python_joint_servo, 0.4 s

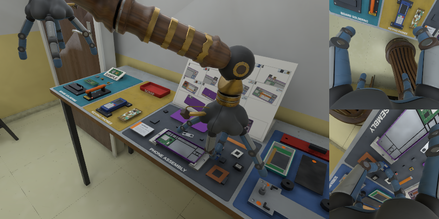R joints -56 59 130 109 -44 -69 -51, 459 -304 43, 1 -1 -100, 92 -39 2, 13, tips 0 -15 179, 139 0 164, 0 18 179, -139 0 163. L joints 72 38 -89 123 44 -116 168, 523 267 269, 0 0 -100, 61 -79 0, 195, tips 0 110 179, 110 0 179, 0 -110 179, -110 0 179. Torso joints 576. Camera -20 -267 469, 82 23 -53, 29 -96 3
right.servo_j([-0.970, 1.038, 2.268, 1.904, -0.768, -1.196, -0.888])
right.gripper.move(0.013)
right.move_thumb(0.000, -0.015, 0.179)
right.move_index(0.139, 0.000, 0.164)
right.move_middle(0.000, 0.018, 0.179)
right.move_ring(-0.139, 0.000, 0.163)
left.servo_j([1.254, 0.668, -1.561, 2.152, 0.760, -2.020, 2.928])
left.gripper.move(0.195)
left.move_thumb(0.000, 0.110, 0.179)
left.move_index(0.110, 0.000, 0.179)
left.move_middle(0.000, -0.110, 0.179)
left.move_ring(-0.110, 0.000, 0.179)
torso.move(0.576)

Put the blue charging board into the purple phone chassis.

right.servo_j([-1.076, 1.108, 2.340, 1.948, -0.777, -1.143, -0.841])
right.gripper.move(0.000)
right.move_thumb(0.000, -0.013, 0.178)
right.move_index(0.139, 0.000, 0.163)
right.move_middle(0.000, 0.015, 0.177)
left.servo_j([1.250, 0.668, -1.559, 2.151, 0.760, -2.021, 2.930])
